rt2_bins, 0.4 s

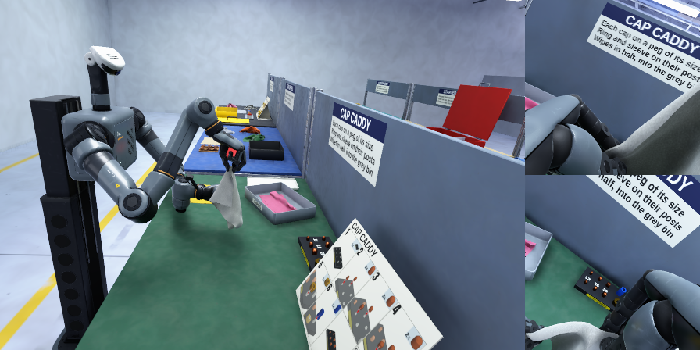R 557 -215 328, 0 1 -100, 100 -3 0, 0, tips 16 35 122, 24 48 124, 6 54 121, -14 43 57. L 570 -140 166, 68 -67 -30, -73 -64 -22, 0, tips 17 -36 124, 24 -50 125, 6 -48 125, -13 -41 59. Base. Camera 576 -1238 665, 8 94 -33, 100 -6 6

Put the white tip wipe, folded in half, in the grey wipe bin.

0 129 128 128 128 128 128 255 128 128 128 128 128 128 128 128 128 128 128 128 128 131 128 132 132 126 255 128 128 128 128 128 128 128 128 128 128 128 128 128 128 128
